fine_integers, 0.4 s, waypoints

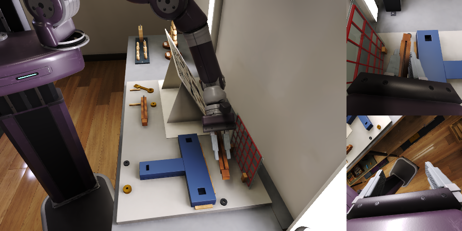R 319 -144 319, 16 40 -90, 67 -72 -21, 94. L 468 484 97, 68 -28 -68, -51 -84 -17, 23. Base. Camera 749 143 602, -66 39 -64, 51 86 1
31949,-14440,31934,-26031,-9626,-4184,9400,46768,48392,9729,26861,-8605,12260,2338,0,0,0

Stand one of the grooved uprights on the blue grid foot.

31980,-14471,31931,-26018,-9624,-4205,9400,48210,43516,12217,23853,-20097,12585,1202,-2,0,0
